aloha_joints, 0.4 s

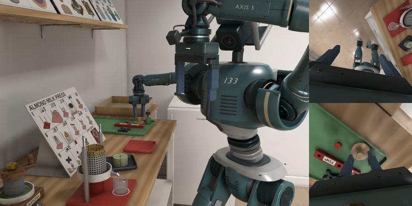R joints 94 131 -99 79 -91 84 -144, 32 -723 51, 1 0 -100, -100 -4 -1, 40. L joints 149 39 -117 101 135 -97 53, 375 182 362, 0 0 -100, 0 -100 0, 110. Torso joints 413. Base. Camera 843 736 491, -52 -83 -21, -85 53 0
[2.608, 0.680, -2.049, 1.755, 2.358, -1.691, 0.928, 1.00, 1.647, 2.287, -1.723, 1.377, -1.596, 1.461, -2.515, 0.37, 0.413, 0.000, 0.000, 0.000]

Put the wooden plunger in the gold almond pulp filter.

[2.608, 0.680, -2.048, 1.753, 2.359, -1.692, 0.927, 1.00, 1.688, 2.284, -1.790, 1.363, -1.612, 1.420, -2.519, 0.37, 0.412, 0.000, 0.000, 0.000]
